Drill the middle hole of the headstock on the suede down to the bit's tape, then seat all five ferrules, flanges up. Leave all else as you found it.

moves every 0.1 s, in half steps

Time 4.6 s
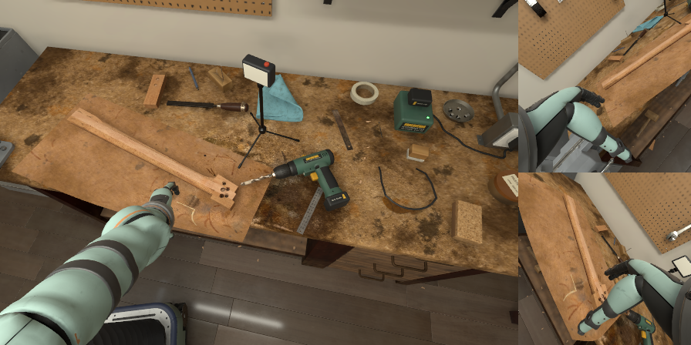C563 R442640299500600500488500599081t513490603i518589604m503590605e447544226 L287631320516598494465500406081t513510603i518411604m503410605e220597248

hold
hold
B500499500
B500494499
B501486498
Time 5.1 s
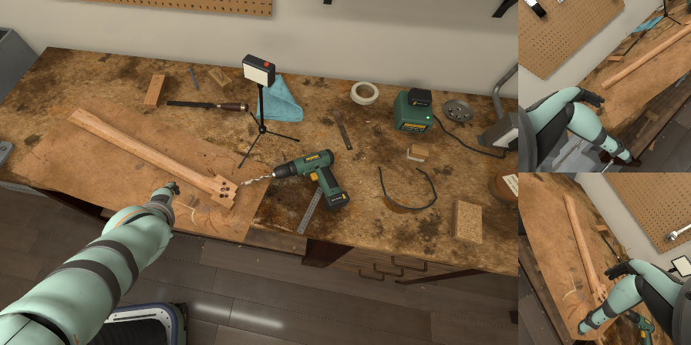C563 R442640299500600500488500599081t513490603i518589604m503590605e448544226 L288631320517598494464500407081t513510603i518411604m503410605e222597248

B502478498
B502471497
B502464495
B503457495
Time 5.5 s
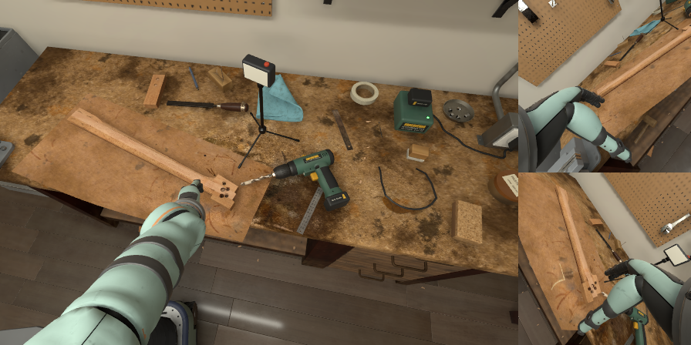C563 R458640301500600500490500599081t513490603i518589604m503590605e460544227 L304631323516598493463500407081t513510603i518411604m503410605e234597252

B504451494
B504447494
B503442493
B504438493
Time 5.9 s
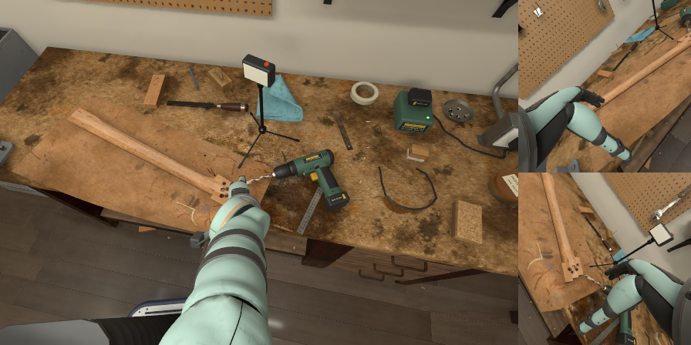C563 R484640303500600500492500600081t513490603i518589604m503590605e484544229 L330631328516598493462500408081t513510603i518411604m503410605e258597258

B504435492
B504432492
B504430492
B505430491
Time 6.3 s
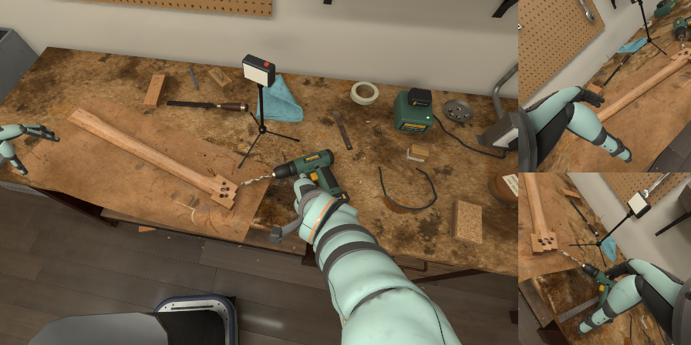C563 R517640305500600500494500600081t513490603i518589604m503590605e514544231 L364631334516598493459500409081t513510603i518411604m503410605e289597265

B505430491
B504431492
B504434492
B504437492
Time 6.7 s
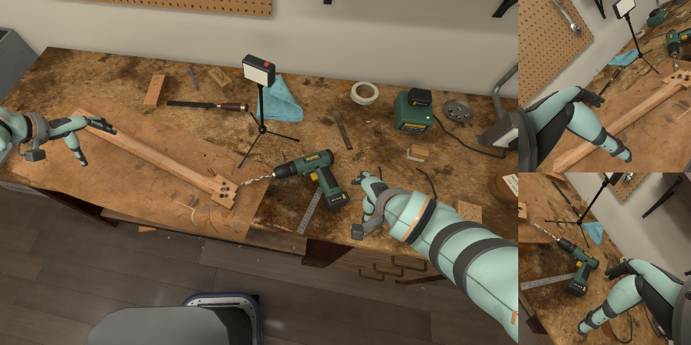C563 R550641305500600500497500600081t513490603i518589604m503590605e545544232 L398631339516598492457500410081t513510603i518411604m503410605e321597271

B504440493
B504444494
B504449494
B503455494
